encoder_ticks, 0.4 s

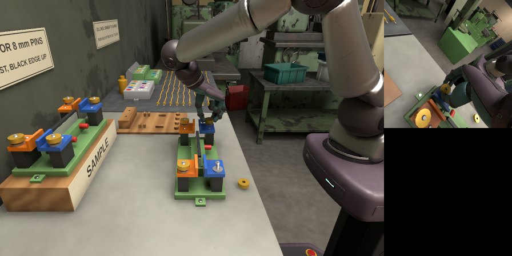R joints -18 40 -48 89 2 88 131, 428 -175 98, 0 0 -100, -94 -33 0, 22, tips 16 28 124, 24 64 125, 6 66 125, -10 43 55, -22 42 51. Torso joints 624. Base. Camera 502 531 408, -3 -90 -44, -100 2 1
1848,2509,1506,3064,2068,3044,3541,22,16,28,124,24,64,125,6,66,125,-10,43,55,-22,42,51,624,0,0,2048

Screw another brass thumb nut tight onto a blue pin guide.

1794,2452,1515,3135,1967,2935,3432,29,16,23,124,24,69,125,6,70,125,-11,43,56,-22,42,51,624,0,0,2048
